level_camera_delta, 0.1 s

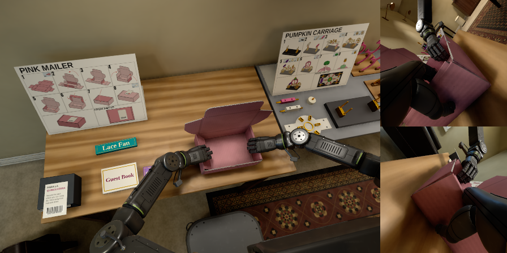R 327 909 329, -31 92 23, -93 -25 -26, 5, tips 10 30 103, 18 47 103, 4 47 104, -11 47 102, -24 50 92. L 104 883 280, 25 91 33, -92 32 -20, 28, tips 12 -22 104, 17 -62 105, 4 -62 105, -11 -60 102, -23 -61 92. Base. Camera 925, 6 90 43, 100 -6 0

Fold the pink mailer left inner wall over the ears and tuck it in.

R499511500500500501495t505521491i499494497m501496498r500497499l500498499 L500502501500500500482t501492499i500504500m500503500r500502500l500501500 B500500500
